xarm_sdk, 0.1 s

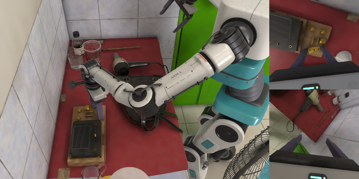R 458 -191 224, 50 4 -86, 84 -26 48, 112. L 497 394 40, 0 0 -100, 87 -49 0, 65. Base. Camera -67 960 982, 38 -59 -72, -84 -55 1
right.set_servo_cartesian([458.2, -191.2, 223.7, 151.2, -9.4, 78.2])
right.set_gripper_position(743)
left.set_servo_cartesian([497.3, 394.0, 39.7, 180.0, 0.2, 60.7])
left.set_gripper_position(434)
base.move(0.0, 0.0, 0.0)

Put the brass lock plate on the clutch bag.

right.set_servo_cartesian([458.2, -191.2, 223.7, 151.2, -9.5, 78.2])
left.set_servo_cartesian([496.7, 394.8, 33.7, 179.9, 0.1, 60.7])
base.move(-0.1, 0.0, 0.0)
